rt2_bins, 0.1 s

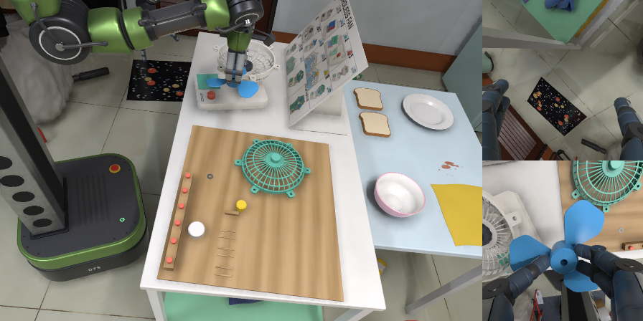R 536 -210 1011, -1 -3 -100, -41 -91 3, 29, tips 0 -23 145, 12 22 146, -12 23 147. L 420 307 749, 37 11 -92, -89 -25 -39, 126, tips 0 75 145, 12 -74 147, -12 -74 147. Base. Camera 258 -885 1578, 28 55 -79, 94 -32 11

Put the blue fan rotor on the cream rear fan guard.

0 136 141 132 128 127 153 228 128 128 128 128 128 128 128 128 128 128 128 128 128 128 128 0 128 128 128 128 128 128 128 128 128 128 128 128
